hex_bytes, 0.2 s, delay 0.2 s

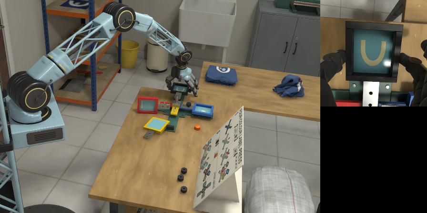R 189 1044 1937, 6 95 31, 98 -1 -17, 93, tips 0 -61 176, 30 94 176, 0 55 178, -30 95 176. Base. Camera 1117, 4 52 85, 100 -7 0

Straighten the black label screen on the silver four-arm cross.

7EC8018398008008007CF800800800800800800800800800800800800800800800
